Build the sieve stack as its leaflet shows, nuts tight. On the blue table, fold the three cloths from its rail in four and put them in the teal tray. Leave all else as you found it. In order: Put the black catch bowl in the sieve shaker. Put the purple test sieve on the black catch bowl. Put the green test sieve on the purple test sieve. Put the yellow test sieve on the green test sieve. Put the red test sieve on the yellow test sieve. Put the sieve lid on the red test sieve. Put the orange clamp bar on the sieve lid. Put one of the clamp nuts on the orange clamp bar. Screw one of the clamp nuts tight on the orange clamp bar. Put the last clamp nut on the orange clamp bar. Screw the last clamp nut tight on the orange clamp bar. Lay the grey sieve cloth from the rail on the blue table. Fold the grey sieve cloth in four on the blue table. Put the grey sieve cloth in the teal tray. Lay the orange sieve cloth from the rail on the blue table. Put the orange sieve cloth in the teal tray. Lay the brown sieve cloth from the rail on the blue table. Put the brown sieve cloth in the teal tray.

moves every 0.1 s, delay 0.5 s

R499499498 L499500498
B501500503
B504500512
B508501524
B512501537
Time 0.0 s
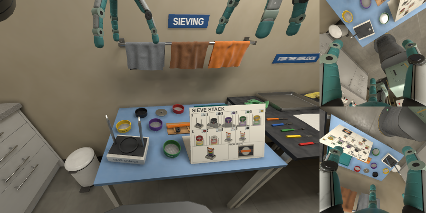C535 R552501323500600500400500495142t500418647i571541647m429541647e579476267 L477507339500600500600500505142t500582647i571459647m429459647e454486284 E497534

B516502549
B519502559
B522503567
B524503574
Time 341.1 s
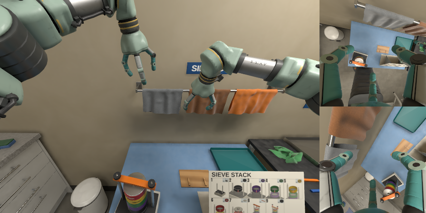C529 R544561376501587548499548413098t500441647i548528646m451528647e596522303 L483528371514594532570468563084t500551647i543475647m457475647e436502300 E500528

R488485518504500500500t500498501 L499514522506483494500t500492500i490506499m510506499
R488487519504500500500t500497501i507504501m493504501 L500514522506483494500t500496500i497502500m503501500
R487490520504500500500 L500514522506483494500t500492499i491505499m509505499
R486492520504499500500t500504500i497498500m503499500 L500514522506483494500t500483497i481511495m519511495
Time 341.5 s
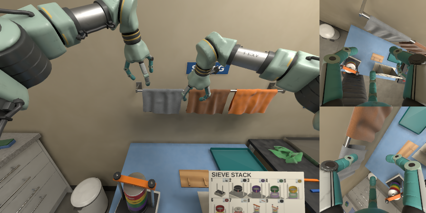C529 R540553382501585552499552415074t500451646i537522646m462522646e589519304 L483533380513590542554458573088t500554647i544474647m455474647e435506303 E500528

R485495521504499500500t500509498i489494498m511494498 L500514522506483494500t500498500i497502500m503502500
R486497521504500500500t500503500i497499500m503498500 L500514522506484494500t500501501i504498501m496498501
R487498520504500500500t500507499i492496499m508495499 L500513520506485495500i509495503
R488499518t500500501i500500501m500500501 L499511518506486495500t500500501i504498501m497498501
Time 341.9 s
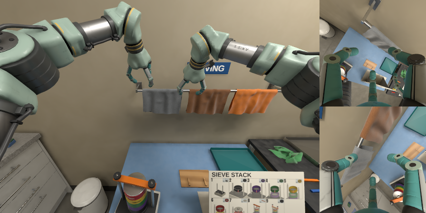C529 R536548389501583556499556417079t500452647i541524647m459524647e582518307 L483539389510586550534450580076t500548646i539477646m461477646e436510306 E500528

R490499513503500500500i501500500m499501500 L500508513505489496500
R493499509 L500506509503492497500t500499500
R496498504i502501500m498501500
hold
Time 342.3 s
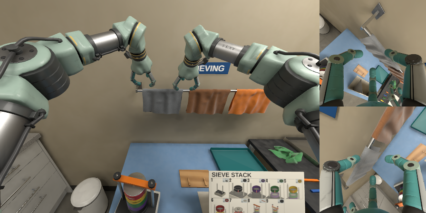C529 R531547397501581559500559419066t500458646i535521646m465520646e573519310 L483544397505582557514443581064t500542646i534481646m466480646e439514309 E500528

L500499498
hold
hold
hold
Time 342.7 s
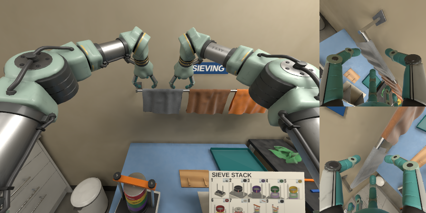C529 R528547402501579561499561421066t500459647i535520646m465521646e568520311 L483547402501579561501439579067t500541647i536479647m464479646e442517310 E500528

hold
L499499497
R500499497 L499498496
hold
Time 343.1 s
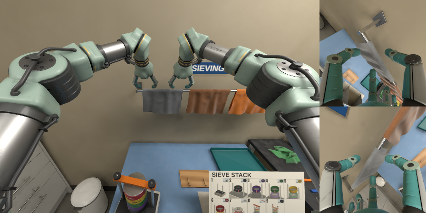C529 R528547403501579561499561421066t500459647i536521646m465521646e568520311 L483547403501579562501438579067t500541647i536479647m464479646e442517311 E500528

L499498496
hold
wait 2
R500502499t500501499i499499500m501499500 L500503499
R500505500t500504499i497498500m503498500 L500507500
